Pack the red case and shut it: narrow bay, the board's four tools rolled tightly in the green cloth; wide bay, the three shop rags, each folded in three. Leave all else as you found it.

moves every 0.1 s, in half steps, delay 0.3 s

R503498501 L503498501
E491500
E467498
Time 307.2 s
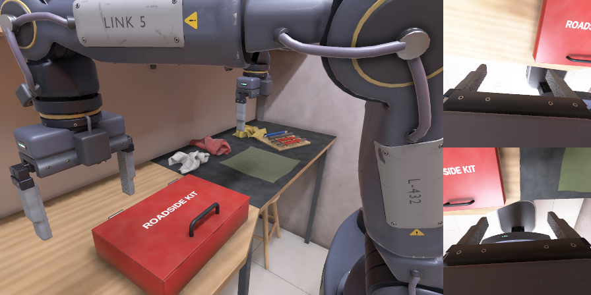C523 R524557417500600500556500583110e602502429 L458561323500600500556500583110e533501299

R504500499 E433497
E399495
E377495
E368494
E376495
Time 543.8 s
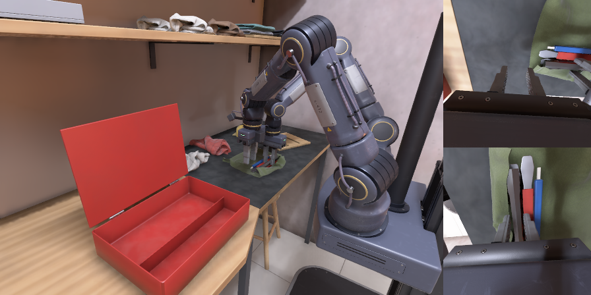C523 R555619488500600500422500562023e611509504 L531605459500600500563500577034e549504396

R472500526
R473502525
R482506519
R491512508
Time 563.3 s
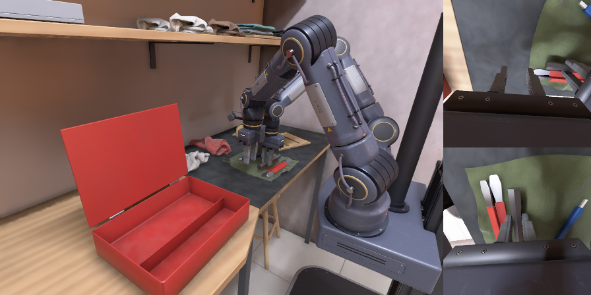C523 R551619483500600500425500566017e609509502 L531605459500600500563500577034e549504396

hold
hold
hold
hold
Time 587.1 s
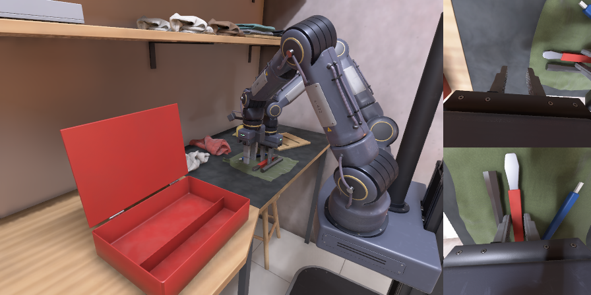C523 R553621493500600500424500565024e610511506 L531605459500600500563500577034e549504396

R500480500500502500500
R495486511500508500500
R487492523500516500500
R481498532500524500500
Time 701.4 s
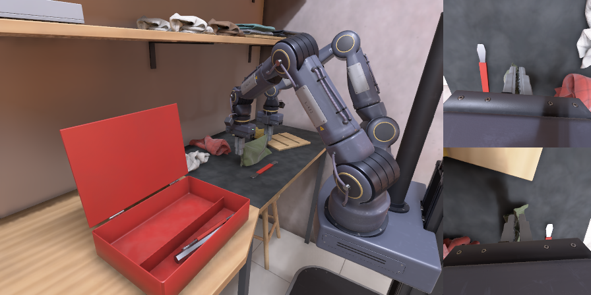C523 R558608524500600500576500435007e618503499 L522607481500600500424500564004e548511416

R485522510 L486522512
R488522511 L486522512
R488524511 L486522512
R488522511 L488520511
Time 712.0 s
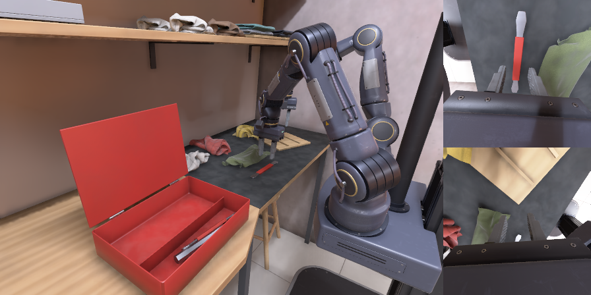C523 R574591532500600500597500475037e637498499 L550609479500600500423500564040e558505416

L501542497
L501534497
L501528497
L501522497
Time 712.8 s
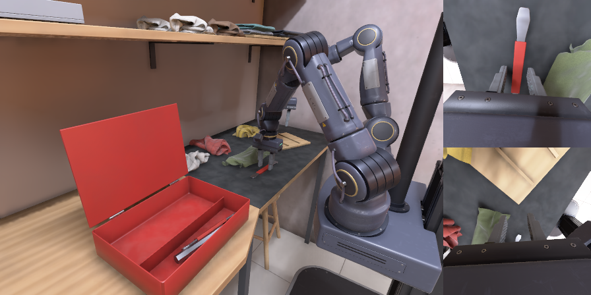C523 R574591532500600500597500475037e637498499 L550622479500600499423501564036e556509423

L501498497503500501496
hold
L501498497500500500500
L500498500500500500496
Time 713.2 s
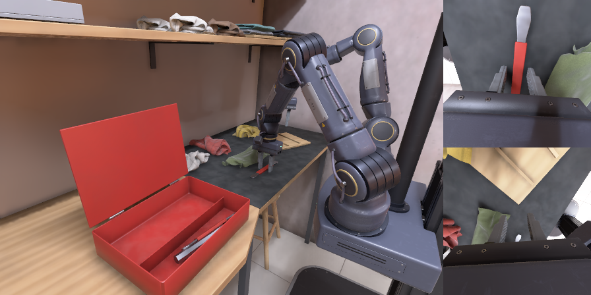C523 R574591532500600500597500475037e637498499 L550623479500600499423500564036e556510424

L500500500500500500500
L502500499500500500496
hold
L501498497500500500496
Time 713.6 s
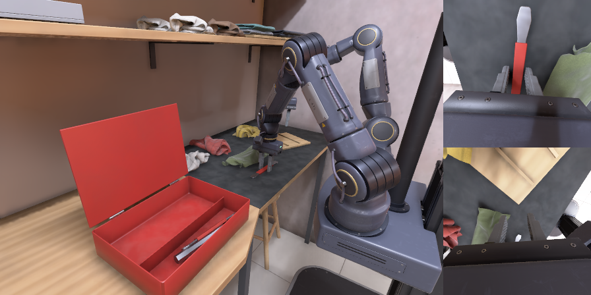C523 R574591532500600500597500475037e637498499 L550623479500600500423500564028e556510423

hold
L501498497500500500496
hold
L502498499500500500496
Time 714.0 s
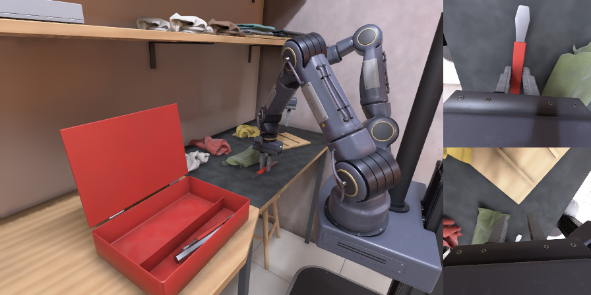C523 R574591532500600500597500475037e637498499 L550623479500600500423500564021e556510423

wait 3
L501498497500500500505
hold
hold
L499486498
L499472498
L496466493501502502500
L488472482500506500500
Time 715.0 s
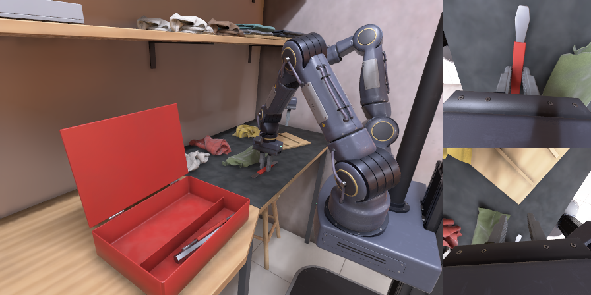C523 R574591532500600500597500475037e637498499 L550623479500600500423500564020e556510423

L466484460500512500500e476492461
L449494443500518500500
L441500434500522500500
L440500432500524500500
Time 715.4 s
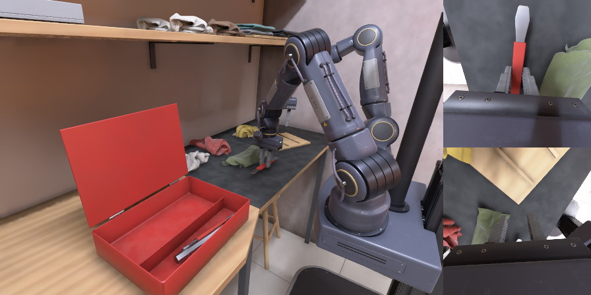C523 R574591532500600500597500475037e637498499 L548618478500600500424500565020e556507419

L439500430500524500500
L439500430500524500500
L441500434500522500500
L438500433500522500500
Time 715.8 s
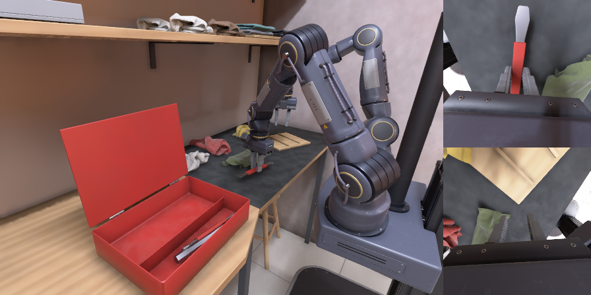C523 R574591532500600500597500475037e637498499 L537618465500600500435500576020e550506409

L442500435498522501500
L450502444498518501500
L469510465500512500500
L488518486
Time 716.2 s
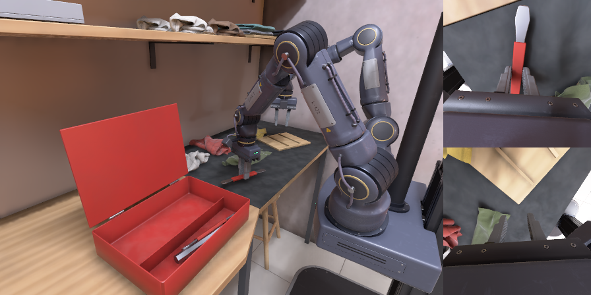C523 R574591532500600500597500475037e637498499 L524618451500600500449500586020e545506398

L501524497
L502522499
L502512499
L502504499501500502510
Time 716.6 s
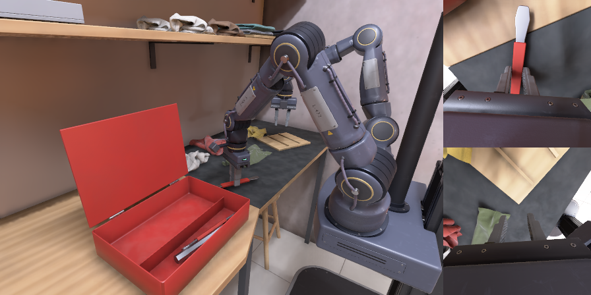C523 R574591532500600500597500475037e637498499 L516620444501600500457500590020e543507393

hold
L502498499500500500500
hold
hold
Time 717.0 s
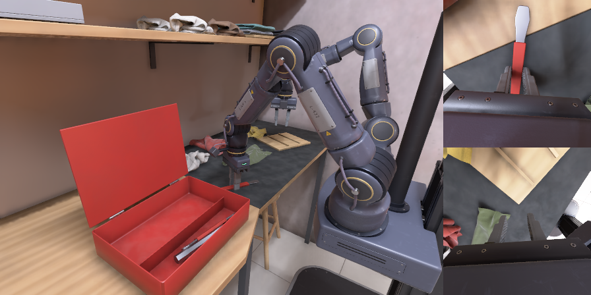C523 R574591532500600500597500475037e637498499 L517623443500600500457500590020e542508395

hold
L502496499
L502478499e503496486
L501460502
L502452503500498500500
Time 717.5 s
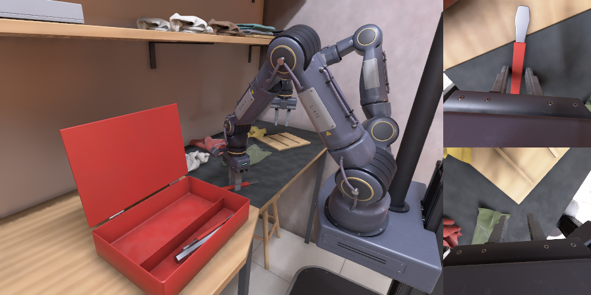C523 R574591532500600500597500475037e637498499 L517623443500600500457500590030e542508395

L505450511500494500500
L510456525500486500500
L513458542500480500503
L517462554500474500500
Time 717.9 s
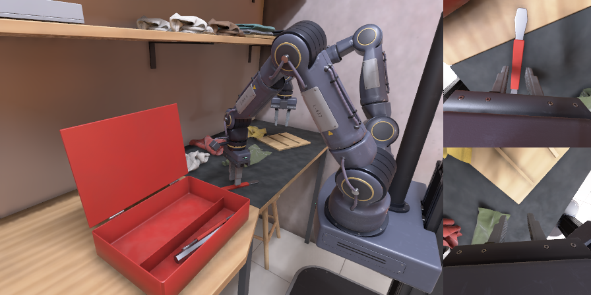C523 R574591532500600500597500475037e637498499 L517617444500600500456500590030e544506392

L518462555500472500505
L518462555500472500500
L518462555500472500506
L519462557500472500500
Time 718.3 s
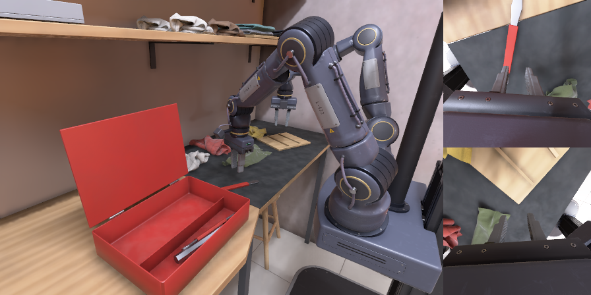C523 R574591532500600500597500475037e637498499 L519608452500600500445500583030e547504394

L517464554500474500500
L511478531500484500500
L505492511
hold
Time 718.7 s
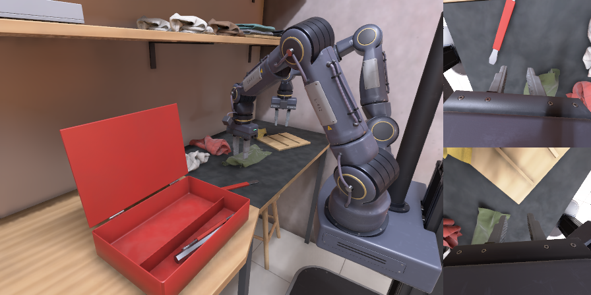C523 R574591532500600500597500475037e637498499 L522600464500600500429500570036e550504401

hold
R497502495504490502500 L503500505502516503500
R493506490505478504500 L508500512502530506500
R491506487507472503500 L510498515500536507500
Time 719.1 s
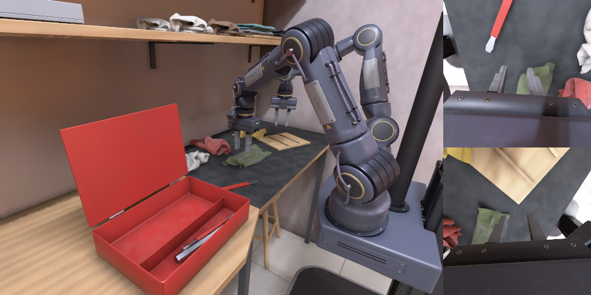C523 R574591532500600500597500475037e637498499 L524598468500600500424500565036e551504403

R491506487507474503500 L511498517500536507500
R489506488507474503500 L510500515500536507500
R491508489507472503500 L512500514500538507500
R491508489507472503500 L510500515500536507500
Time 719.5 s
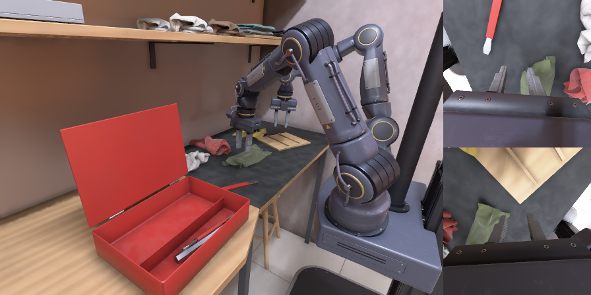C523 R573593530499600503599502488037e637498499 L525598470497600500436498577036e551504404

R491506487508474502500 L510500515500536507500
R491506487508474502500 L510500515498538508500e494506506
R489506488508474502500 L510500515498536508500
R491508489507474500500 L510500515497534507500
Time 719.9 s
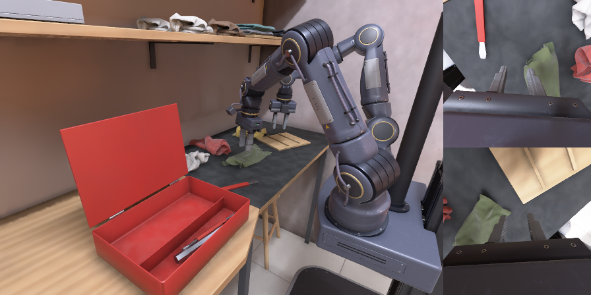C523 R571594529496600507600504508037e637498499 L527598474492600502458495591036e551504405

R491508487507474500500 L510500515497536507500
R491508487507474500500 L510498515497536509500
R491508489508474502500 L510500515497536509500
R491512489508474502500 L510502515497536507500
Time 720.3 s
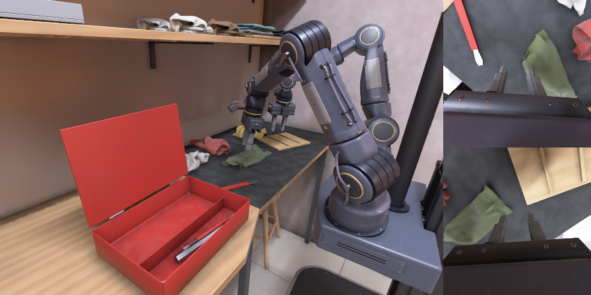C523 R568596526493599512596503527037e637498498 L529598477487599503484495599036e551505407

R489514488508474502500 L510506515497536507500
R488520486508476502500 L510512515498534508500
R489524488508476504500 L510520515501534509500
R489530488507476507500 L510528515504534509500
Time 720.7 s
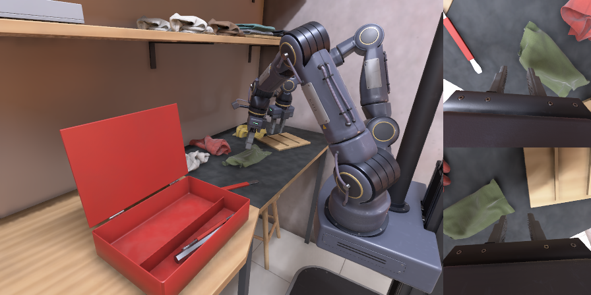C523 R566598524490598516589502545037e636498498 L531598481483598505511497599036e551506409

R489532488507478507500 L510534515504534509500
R487536487508478504500 L511538517504534509500
R487536487508478504500 L510540515504534509500
R488536489507478507500 L510538515505534511500
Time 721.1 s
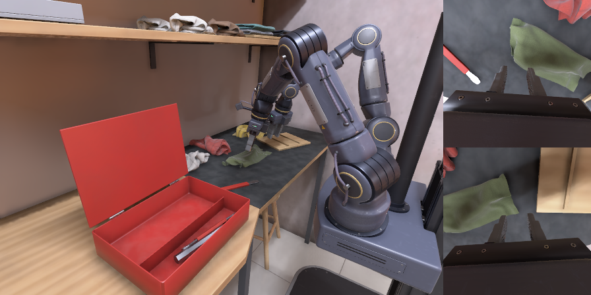C523 R564604522484597519580501560037e634498498 L532603484478597510536499593036e551507411

R491532489507478507500 L510536515505532511500
R493520493505486504500e486506504 L508522509504518507500
Re493504504 L504508502
hold
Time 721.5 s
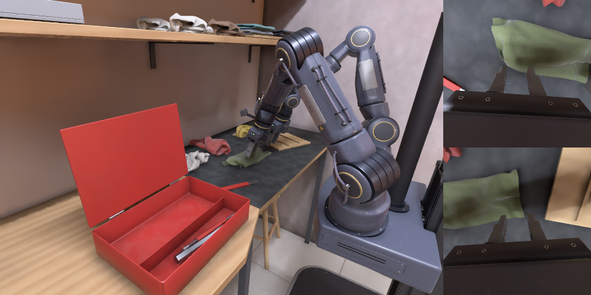C523 R561612520477595521569501572037e628500499 L534611488475595518558500581036e550509414

L499498498500500500500
hold
hold
R501510502500500500497 L492510496500500500497
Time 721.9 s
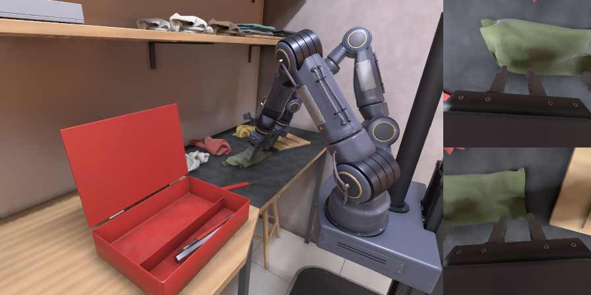C523 R560614519474594522564500576037e627500499 L535614489474594522564500576036e550509416

R499522506501500502495 L486522493
R497530507 L480528492
R498528504 L483528492e483516507
R499520503 L489520495
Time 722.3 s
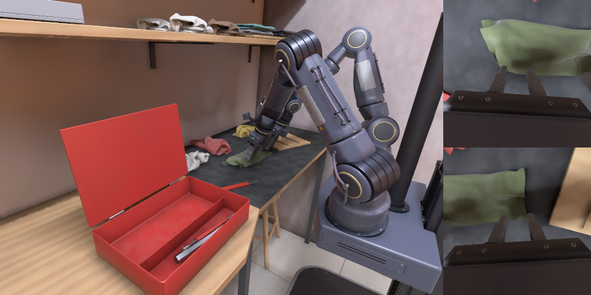C523 R560615519474594522564500576037e626501499 L535615489474594522565500576036e550510416

R500512500 L498514497
R502510499 L502510499500500500497
R502510499 L502510499
hold
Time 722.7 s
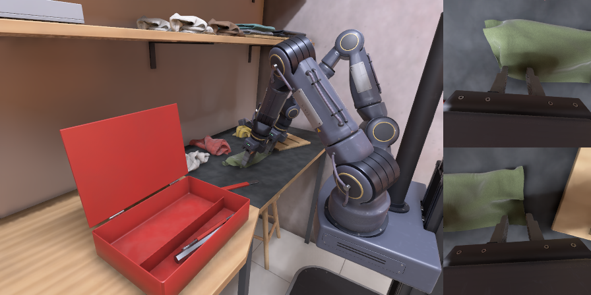C523 R559621521474594522564500576032e621503500 L531621488474594522565500576033e547512417

R501504497499500498496 L501506497500500500497
hold
R499504496500500500492 L500504500498500501497
R497504495 L501504502
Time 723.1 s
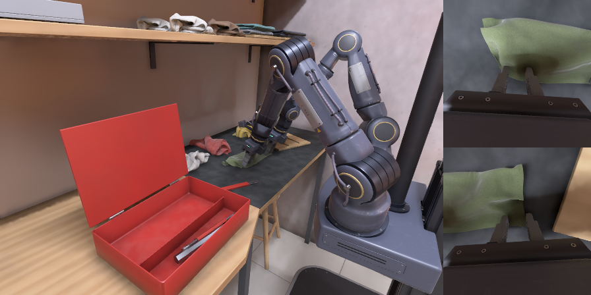C523 R559622521473594522565500576032e619503499 L531622488474594522565500576030e547513418

R496504493500500500490 L504502502500500500497
L504502502
R499504496500500500495 L503502501500500500497
R498504494 L504502502
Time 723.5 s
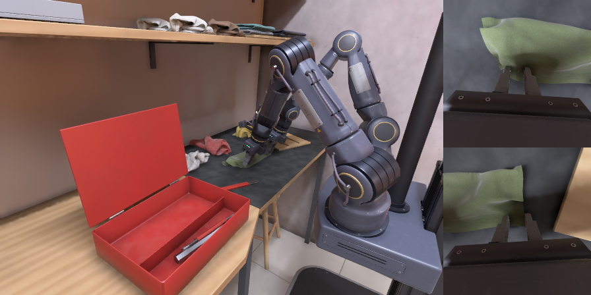C523 R559623520473594522565500576024e619503499 L531622488474594522565500576024e547513419

R498504494500500500496 L504502502500500500496
L504502502
R498504494499500498494 L504502502500500500495
hold
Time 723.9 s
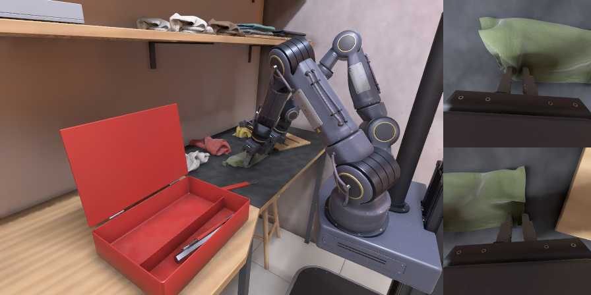C523 R558622520474594522565500576017e618503499 L532622489474594523565500576018e547513419

R499504496500500500495 L503502501498498501495
L503502501
R499504496 L504502502500500500500
hold
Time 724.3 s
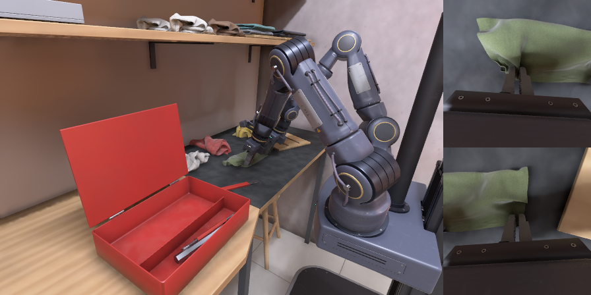C523 R558622519474594522565500576006e618503499 L532622490474594523565499576007e547513420

hold
hold
hold
hold
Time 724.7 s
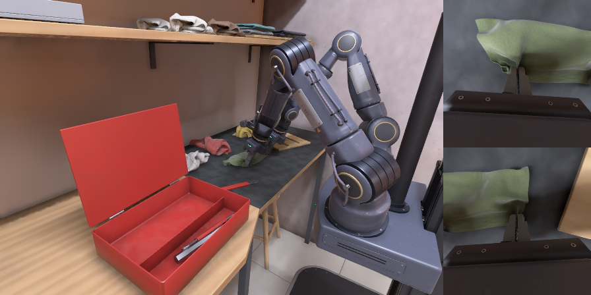C523 R558622519474594522565500576002e617503498 L532622490474594522565500576002e548513420

R499490496 L503490498
R499476496 L503476498
R501466497 L504466495
R502462499 L504460495
R504454495499500498500 L506456491499500498500
R506446491498500497500 L506446491498500497500
R508440487497500495500 L509440489498500497500
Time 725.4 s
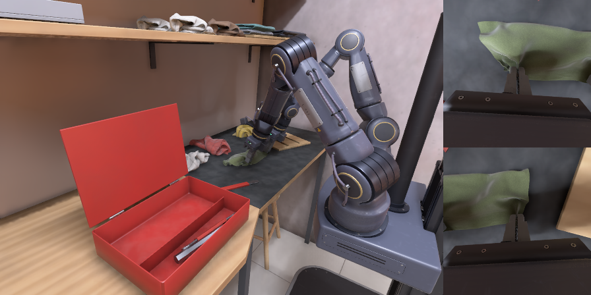C523 R557619518474594522565500576002e621502499 L533618490474594522565500576002e548512418

R508438487 L509438489496500498500
R510438486498500497500 L509438489495500496500
R510438486497500495500 L508438487
R508438487497500495500 L510438486497500495500
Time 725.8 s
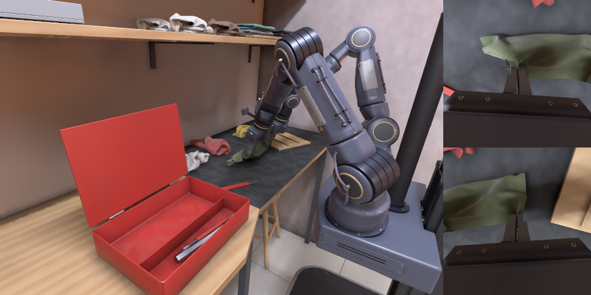C523 R558608517475595521565500576002e630499498 L534608488476595521565500576002e549508411

R509442489498500497500 L511442488
R507464493499500498500 L506464491
R504486495
hold
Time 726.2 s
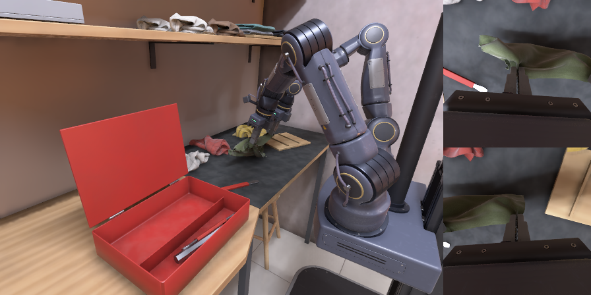C523 R560597515478596519565500576002e639497497 L536597486477596519565500576002e551504404

hold
hold
hold
hold
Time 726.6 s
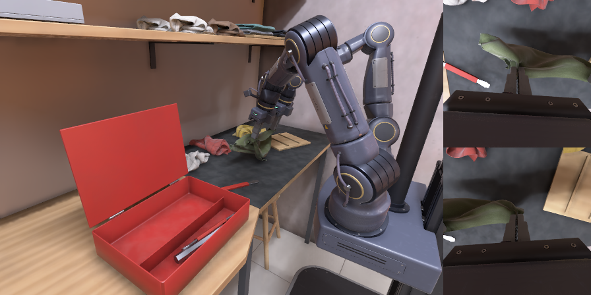C523 R561590514479596518565500576002e642497496 L537591485479596518565500576002e552503402

hold
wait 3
R509476489499500498500 L509476489499500498500
R519452478498500497500 L519452478498500497500
R524440472498500497500 L524438472496500498500
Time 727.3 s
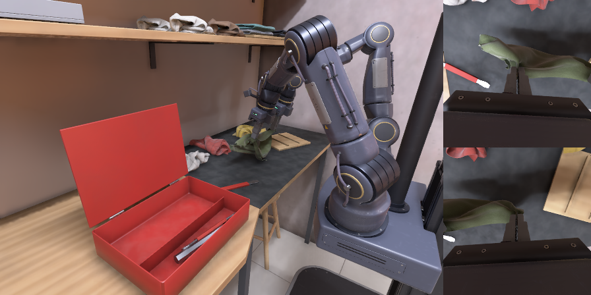C523 R561591514479596518565500576002e642497496 L537591485479596518565500576002e552503402

R524444474498500497500 L524442472496500498500
R521442474498500497500 L524442474498500497500
R523444473498500497500 L524444474498500497500
R523442473498500497500 L523442473496500498500
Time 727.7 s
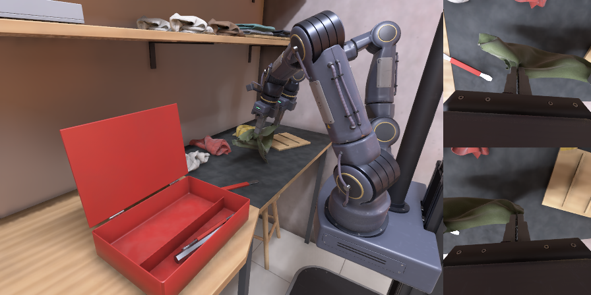C523 R564583510480597517565500576002e648496494 L540583481480597517565500576002e555501397

R524444474496500498500 L523444473496500498500
R522442476496500498500 L522444476498500497500
R522446476498500497500 L522446476498500497500
R515466483 L515464483
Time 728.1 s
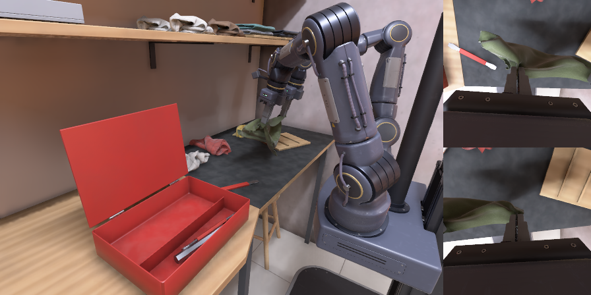C523 R568572506482597516564500576002e655496492 L544572477482597516565500576002e558498390

hold
hold
hold
hold
